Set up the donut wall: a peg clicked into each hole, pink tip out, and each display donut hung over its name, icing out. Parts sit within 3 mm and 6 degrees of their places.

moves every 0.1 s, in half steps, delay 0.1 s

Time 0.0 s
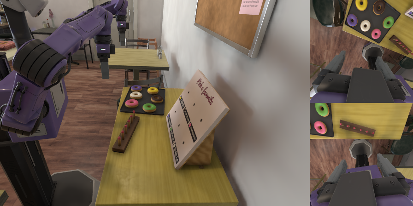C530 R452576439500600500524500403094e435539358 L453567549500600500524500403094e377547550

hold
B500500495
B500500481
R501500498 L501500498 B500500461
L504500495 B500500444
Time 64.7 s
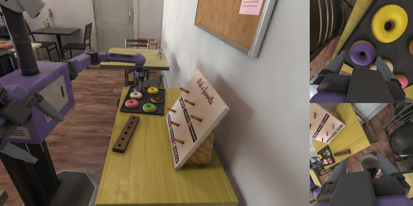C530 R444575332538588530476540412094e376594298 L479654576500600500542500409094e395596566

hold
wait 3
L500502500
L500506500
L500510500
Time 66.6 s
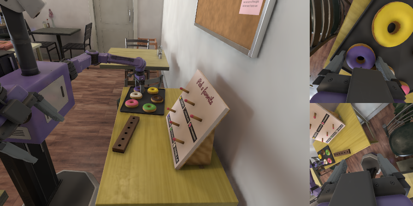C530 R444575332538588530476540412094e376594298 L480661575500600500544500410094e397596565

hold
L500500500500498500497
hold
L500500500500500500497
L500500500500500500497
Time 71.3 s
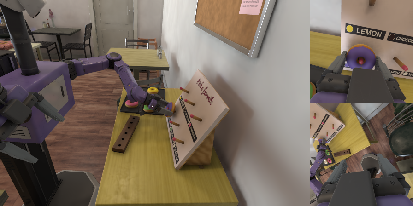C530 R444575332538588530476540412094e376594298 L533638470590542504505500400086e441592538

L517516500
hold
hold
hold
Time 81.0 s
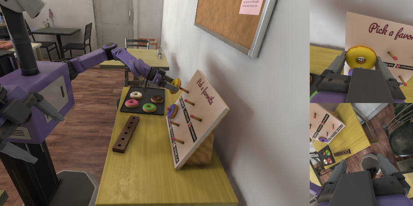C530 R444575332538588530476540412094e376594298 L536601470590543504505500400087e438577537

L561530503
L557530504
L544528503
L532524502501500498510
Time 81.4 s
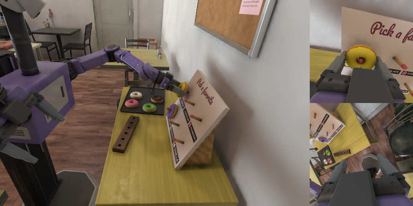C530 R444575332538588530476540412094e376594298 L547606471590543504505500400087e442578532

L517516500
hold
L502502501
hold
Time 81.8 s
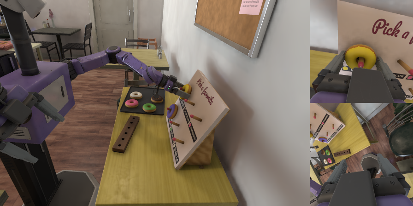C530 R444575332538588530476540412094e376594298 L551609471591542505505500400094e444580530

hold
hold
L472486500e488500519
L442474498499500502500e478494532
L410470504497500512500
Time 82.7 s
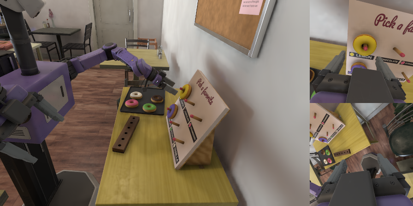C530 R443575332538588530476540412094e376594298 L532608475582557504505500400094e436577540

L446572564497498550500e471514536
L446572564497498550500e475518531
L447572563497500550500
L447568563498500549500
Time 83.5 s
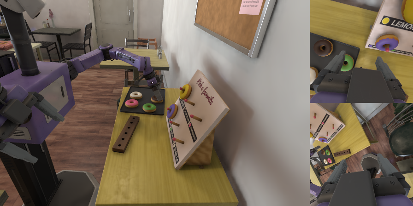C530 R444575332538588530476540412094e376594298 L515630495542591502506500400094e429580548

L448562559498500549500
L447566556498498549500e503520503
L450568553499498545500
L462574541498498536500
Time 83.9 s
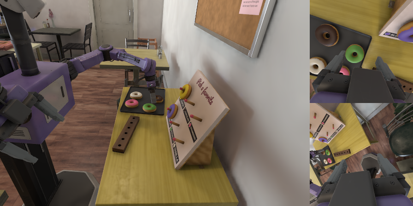C530 R444575332538588530476540412094e376594298 L506641505515599501507500400094e428582550

L476574527499500523500
L488564513499500513500
L496544505
L497524501
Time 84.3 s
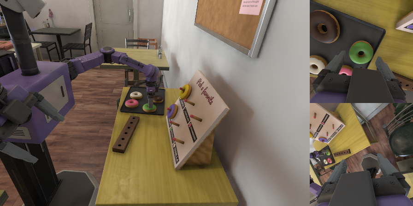C530 R444575332538588530476540412094e376594298 L502653509501600500507500400094e429586550

L500510500
hold
hold
hold
L500502500
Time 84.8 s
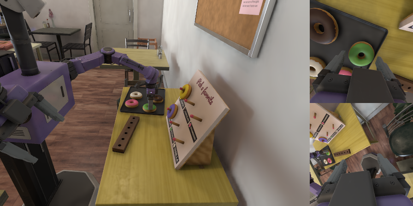C530 R444575332538588530476540412094e376594298 L502655509500600500507500400094e429587549

L498506499
L498510499
L498512499
L498512499
L498512499
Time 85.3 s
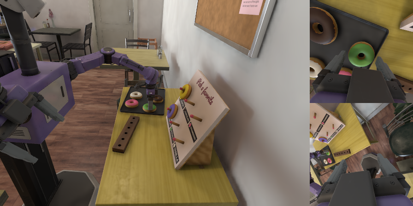C530 R444575332538588530476540412094e376594298 L502656509500600500507500400094e429587549

L498512499
L498514499
L498514499
L500514500
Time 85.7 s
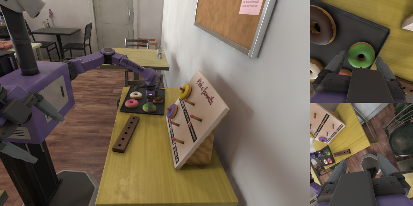C530 R444575332538588530476540412094e376594298 L501658509500600500507500400094e429588549

L500512500
L500512500
L500510500
L500508500
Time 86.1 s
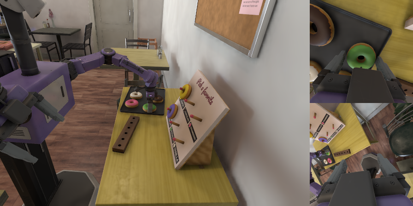C530 R444575332538588530476540412094e376594298 L501660509500600500507500400094e429589549

Le499510502
hold
L500500500500500500497
hold
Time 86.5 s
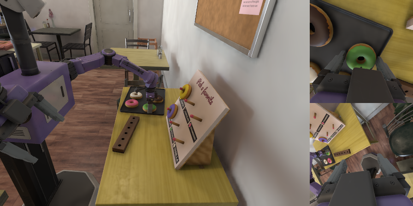C530 R444575332538588530476540412094e376594298 L501661509500600500507500400094e430590549

L500500500500500500497
hold
L500500500500500500497
hold
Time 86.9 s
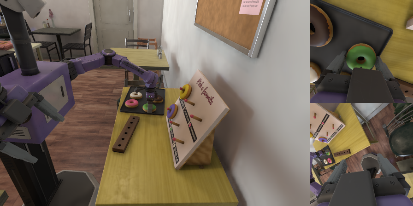C530 R444575332538588530476540412094e376594298 L501662509500600500507500400088e430590549

L500500500500500500497
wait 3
L500470500
L502440496500500496500
L506416479502500486500
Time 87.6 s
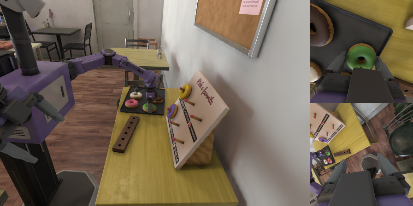C530 R444575332538588530476540412094e376594298 L501660509500600500507500400086e429590550

L510414454501500477500
L516432429503500467500
L519452411501502460500e505488493
L521468401503502456500e511492489
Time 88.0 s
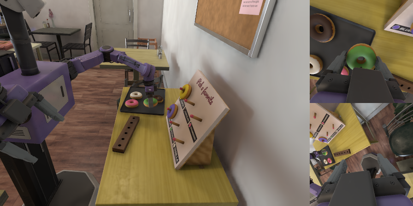C530 R444575332538588530476540412094e376594298 L503646501515599501507500400086e428585550

L522474397502502453500e517496485
L520474396502502453500
L521474394502502453500
L521474394502502453500
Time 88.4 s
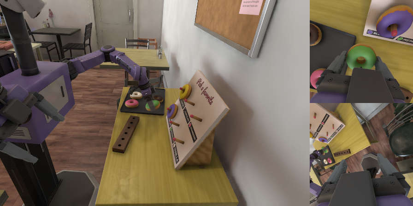C530 R444575332538588530476540412094e376594298 L508641482544590503506500400086e432582546

L521472394502502453500e544492449
L519472393502502453500
L519470393502500451500
L518470391502502451500
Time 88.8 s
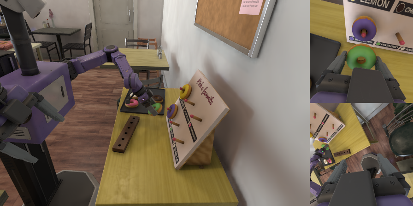C530 R444575332538588530476540412094e376594298 L511637464566575504506500400086e440580536

L518470391502502451500e551496417
L518470393502502453500
L519472400502502458500
L527480416502500464500
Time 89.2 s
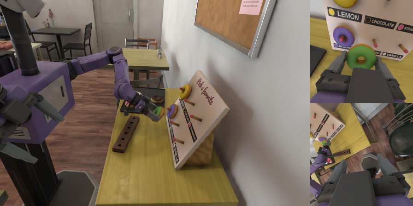C530 R444575332538588530476540412094e376594298 L514632448582557504505500400086e446580526

L534492438501500470500
L536502465501500481500
L531506487
L520506499
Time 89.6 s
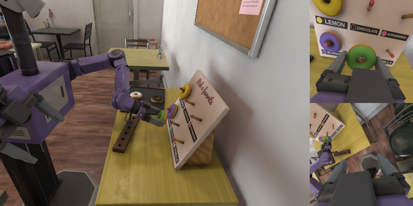C530 R444575331538588530476540412094e376594298 L519631437590543504505500400086e451581513

hold
hold
hold
L516506502e502512501
L533514505501500498500
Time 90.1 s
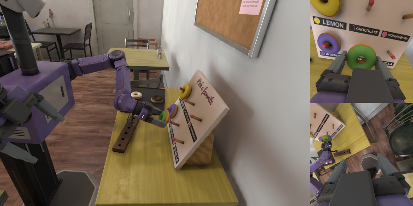C530 R444575332538588530476540412094e376594298 L521632437590543504505500400086e452582512

L552524506
L561528503
L561530503
L558530502
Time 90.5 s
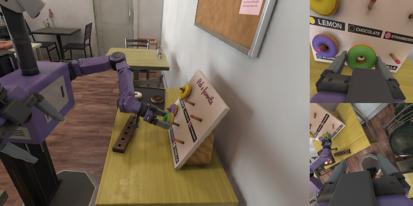C530 R444575332538588530476540412094e376594298 L528635438591542505505500400086e453584510

L546528504
L533524503500500500510
L518514503
L506508500
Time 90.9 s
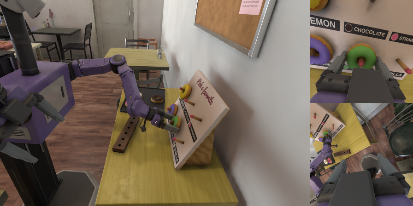C530 R444575332538588530476540412094e376594298 L537640438591542505505500400086e454587507

hold
hold
hold
L473488498
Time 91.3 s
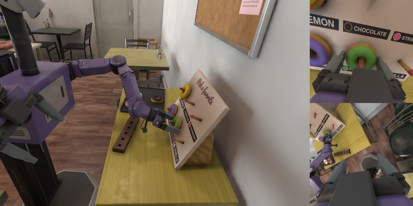C530 R444575332538588530476540412094e376594298 L538641438591542505505500400094e454588506

L442474498499500502500e493488527
L409458500498500506500
L395452509497500512500
L405462542497498523500
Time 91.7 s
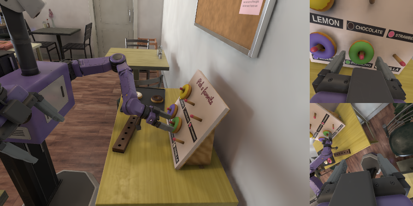C530 R444575332538588530476540412094e376594298 L528637438590544504505500400094e453586510

L428480581498498532500
L457498616498496538500e449482611
L475508632497496540500e441496614
L485512638497496540500e433502611
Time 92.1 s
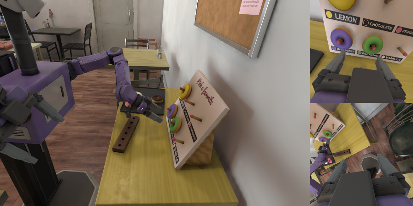C530 R444575331538588530476540412094e376594298 L516634451581558504506499400094e447580524

L489512638497496540500e432506600
L489514638497496540500e432510587
L491516639497496540500e432512578
L494516638497496540500e437514565
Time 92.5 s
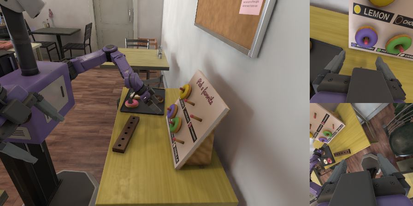C530 R444575332538588530476540412094e376594298 L514636477563577504508499400094e433581544

L496516637496498542500e447516550
L497518635496496542500
L499518636496496542500
L502520634497496540500
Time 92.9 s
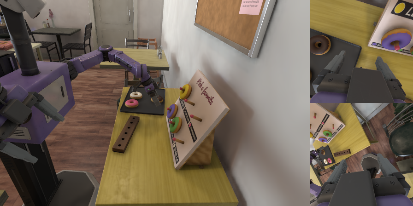C530 R444575332538588530476540412094e376594298 L513639498546589503510499400094e427583551

L505518636497498540500
L506518634496498542500e505510498
L506520634496496542500
L507524628497496540500
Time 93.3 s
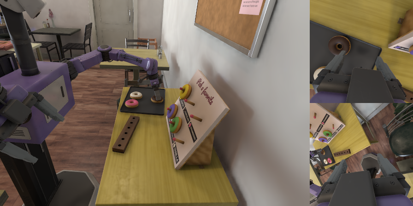C530 R444575332538588530476540412094e376594298 L514642521523597502511499401094e424584553

L506530619498496536500
L503542588500498528500
L502556555499498519500
L501554524
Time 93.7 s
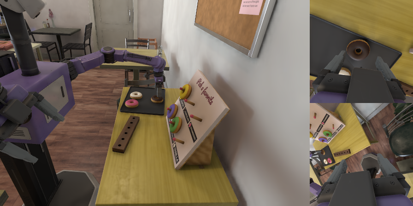C530 R444575332538588530476540412094e376594298 L515648539503600500513499401094e430586549

L501542509
L501524503502500501500
hold
L500502500
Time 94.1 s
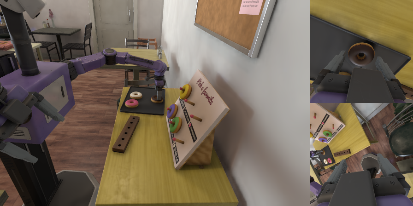C530 R444575332538588530476540412094e376594298 L515655541500600500514500401094e432588547

hold
hold
L498502499500498500500
L498506499500494500500
L496510498500488500500e496510505
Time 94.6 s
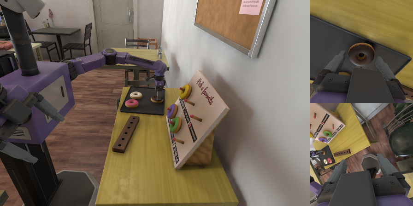C530 R444575332538588530476540412094e376594298 L515655541500600500514500401094e432588547

L496512498500486500500
L496512500500486500500
L496512500500486500500
L496514498500488500500
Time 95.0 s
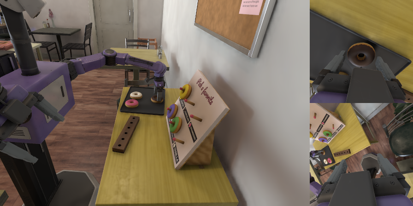C530 R444575332538588530476540412094e376594298 L515657541500600500521500402094e432590547

L498514499
L500514500
L500512500
L501512498
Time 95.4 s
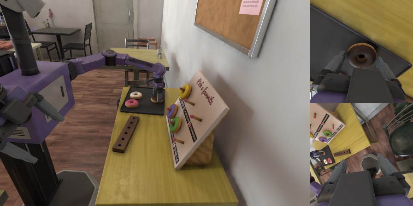C530 R444575332538588530476540412094e376594298 L514659541500600500526500403094e432590548

L500512500
L500512500
hold
hold
